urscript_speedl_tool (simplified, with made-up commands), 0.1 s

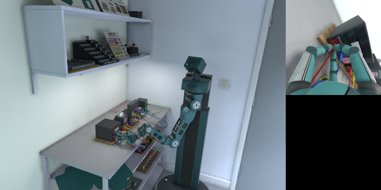R -161 789 1396, -90 30 31, 15 -46 87, 5, tips 0 -11 151, 8 5 150, -10 6 151. Base. Camera 1671, 1 30 95, 100 -4 0

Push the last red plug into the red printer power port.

speedl(in_tool([0.003, 0.001, 0.006, 0.00, 0.00, 0.00]), a=5)
rq_move(230)
set_thumb([0.000, 0.000, 0.000])
set_index([0.000, 0.000, 0.000])
set_middle([0.000, 0.000, 0.000])
set_base([0.000, 0.000, 0.00])
